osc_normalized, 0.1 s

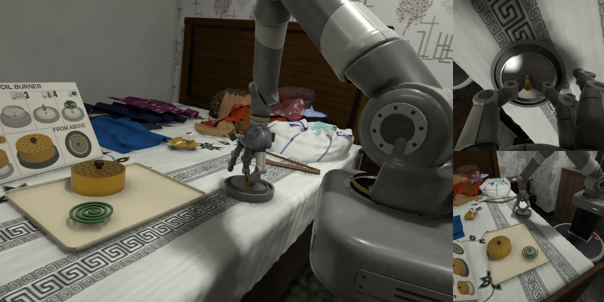R 378 -453 58, 1 0 -100, 67 -74 0, 11, tips 0 -19 175, 30 95 176, 0 15 178, -30 95 176. Base. Camera 181 500 413, 28 -92 -28, -94 -32 12

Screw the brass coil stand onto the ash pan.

[-0.003, -0.003, 0.000, -0.004, 0.006, -0.340, 1.00, 0.000, 0.000, 0.000, 0.000, 0.000, 0.000, 0.000, 0.000, 0.000, 0.000, 0.000, 0.000, 0.000, 0.000, 0.000]
